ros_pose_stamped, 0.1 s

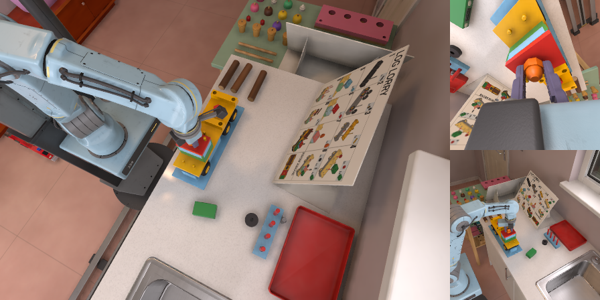R 481 46 162, 0 0 -100, -90 43 0, 27. Base. Camera 709 -151 769, -21 32 -92, 90 42 -6
pose: {position: {x: 0.4814, y: 0.0457, z: 0.1619}, orientation: {x: 0.535, y: -0.845, z: 0.001, w: 0.000}}
gripper: {position: 0.0267}
base: {forward: 0.0000, left: 0.0000, turn_left: 0.000}

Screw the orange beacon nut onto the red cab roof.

pose: {position: {x: 0.4768, y: 0.0414, z: 0.1589}, orientation: {x: 0.331, y: -0.943, z: 0.001, w: 0.001}}
gripper: {position: 0.0000}
base: {forward: 0.0000, left: -0.0001, turn_left: 0.000}
